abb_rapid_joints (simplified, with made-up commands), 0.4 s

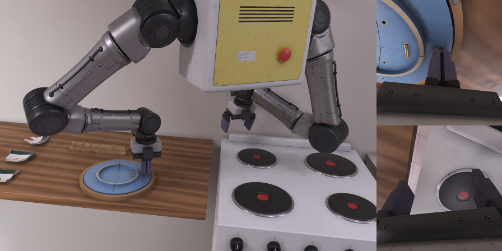R joints -15 19 -19 132 8 -99 27, 293 -194 114, 21 3 -98, 1 -100 -3, 94. L joints 21 50 -82 125 28 -79 71, 219 195 38, 0 0 -100, -14 -99 0, 3. Torso joints 670. Base. Camera -875 561 678, 84 -39 -38, -41 -91 5
T_ROB_R: MoveAbsJ [-14.8,18.8,-19.5,132.2,8.4,-99.5,27.4], v10, fine, tool0;
T_ROB_R: g_MoveTo 94.0;
T_ROB_L: MoveAbsJ [21.5,49.6,-82.3,124.6,27.7,-78.7,70.6], v10, fine, tool0;
T_ROB_L: g_MoveTo 2.8;
Set_torso [670.5];
Set_base [0.0,0.0,0.0];

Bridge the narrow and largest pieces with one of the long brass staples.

T_ROB_L: MoveAbsJ [21.1,49.2,-82.3,123.0,27.3,-77.6,70.2], v30, fine, tool0;
T_ROB_L: g_MoveTo 0.0;
Set_base [-0.1,-0.1,0.0];
